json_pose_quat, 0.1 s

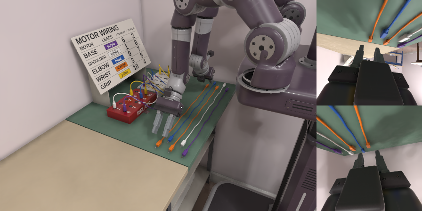R 356 -229 51, 2 -71 -70, 100 1 2, 37. L 354 265 51, 0 71 -71, -100 0 -1, 33. Base. Camera 17 814 565, 45 -72 -53, -86 -51 -4
{"right": {"position": [0.356, -0.229, 0.051], "rotation": [0.278, 0.653, 0.653, -0.266], "gripper": 0.037}, "left": {"position": [0.354, 0.265, 0.051], "rotation": [0.272, -0.656, 0.651, 0.268], "gripper": 0.033}, "base": [0.000, 0.000, 0.000]}

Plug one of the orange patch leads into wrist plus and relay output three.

{"right": {"position": [0.356, -0.236, 0.034], "gripper": 0.018}, "left": {"position": [0.355, 0.269, 0.034], "rotation": [0.271, -0.658, 0.648, 0.269], "gripper": 0.018}}
